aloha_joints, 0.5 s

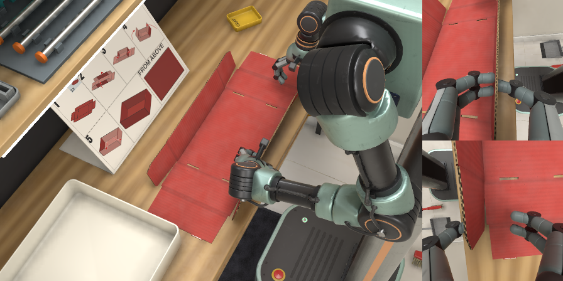R joints -26 6 108 17 -79 0, 282 -219 40, 7 19 -98, 100 0 7, 52, tips 0 -35 133, 12 34 133, -12 34 133. L joints -31 -2 103 45 -68 -21, 261 72 55, 17 -67 -72, -98 -1 -21, 0, tips 0 11 129, 12 -4 130, -12 -4 130. Torso joints 890. Base. Camera -25 732 1202, 31 -48 -82, -88 -47 -5
[-0.537, -0.033, 1.800, 0.778, -1.188, -0.363, 0.00, 0.000, 0.011, 0.129, 0.012, -0.004, 0.130, -0.012, -0.004, 0.130, -0.447, 0.107, 1.893, 0.293, -1.373, -0.008, 0.42, 0.000, -0.035, 0.133, 0.012, 0.034, 0.133, -0.012, 0.034, 0.133, 0.890, 0.000, 0.000, 0.000]

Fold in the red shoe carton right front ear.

[-0.531, -0.031, 1.780, 0.779, -1.182, -0.369, 0.00, 0.000, -0.001, 0.120, 0.012, 0.007, 0.123, -0.012, 0.009, 0.123, -0.216, 0.107, 1.707, 0.494, -1.422, -0.035, 0.42, 0.000, -0.035, 0.132, 0.012, 0.035, 0.134, -0.012, 0.035, 0.133, 0.889, 0.000, 0.000, 0.000]
